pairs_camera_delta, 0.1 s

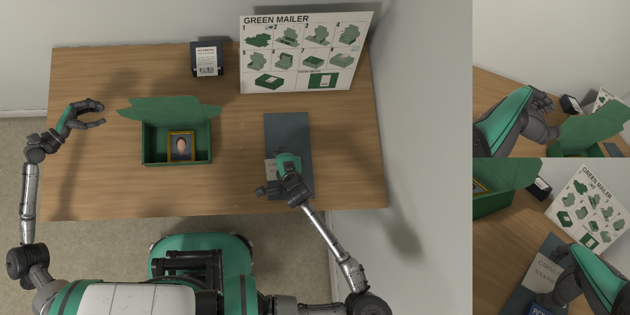R 146 36 1051, 0 18 98, -8 -98 18, 70, tips 15 3 125, 24 88 125, 6 88 125, -10 42 58, -22 41 52. L -435 -140 983, 93 -12 34, 18 97 -14, 32, tips 15 -23 125, 21 -70 125, 4 -70 126, -13 -71 122, -28 -72 109. Base. Camera 1928, 0 -18 -98

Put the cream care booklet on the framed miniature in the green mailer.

R: position x=-31 y=-13 z=-25 rotation rx=-0.5 ry=-2.0 rz=-9.4 grip=-15 thumb thumb_x=+0 thumb_y=+9 thumb_z=+0 index index_x=-1 index_y=-4 index_z=+0 middle middle_x=+0 middle_y=-4 middle_z=+0 ring ring_x=+0 ring_y=+0 ring_z=+0 little little_x=+1 little_y=-1 little_z=+1 | L: position x=+0 y=+0 z=+1 thumb thumb_x=+0 thumb_y=+0 thumb_z=+0 index index_x=+0 index_y=-1 index_z=+0 little little_x=+0 little_y=+0 little_z=+0 | base forward=+0 left=+0 turn_left=+0.0
